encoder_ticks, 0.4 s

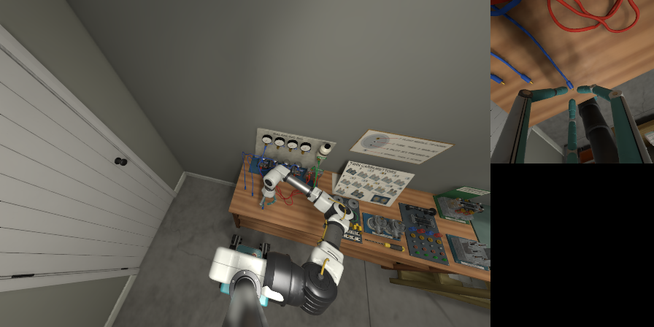R joints 60 30 -80 96 -108 92 33, 399 -33 82, -17 0 -98, -84 -52 15, 23, tips 0 -18 199, 16 9 200, -15 9 199. Torso joints 534. Base. Camera 41 10 1183, 49 13 -86, 25 -97 0
2727,2386,1141,3135,822,3091,2418,23,0,-18,199,16,9,200,-15,9,199,534,0,0,2048

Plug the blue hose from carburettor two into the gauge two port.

2702,2362,1118,3102,753,3039,2423,23,0,-17,200,16,9,200,-15,9,199,534,0,0,2048
